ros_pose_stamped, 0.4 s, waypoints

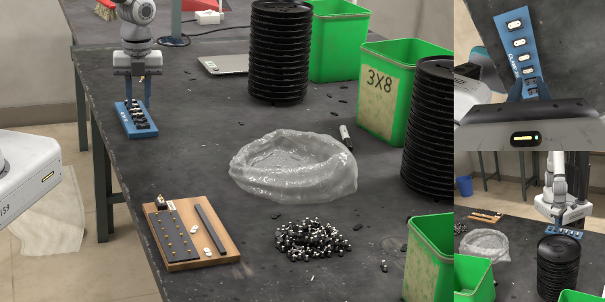R 274 359 823, 0 0 -100, 90 44 0, 29. Camera 919 -1003 1385, -27 87 -42, 95 31 3
pose: {position: {x: 0.2745, y: 0.3588, z: 0.8229}, orientation: {x: -0.529, y: -0.849, z: 0.002, w: 0.000}}
gripper: {position: 0.0293}

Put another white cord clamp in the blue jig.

pose: {position: {x: 0.3650, y: 0.2326, z: 0.8515}, orientation: {x: -0.664, y: -0.747, z: 0.003, w: -0.001}}
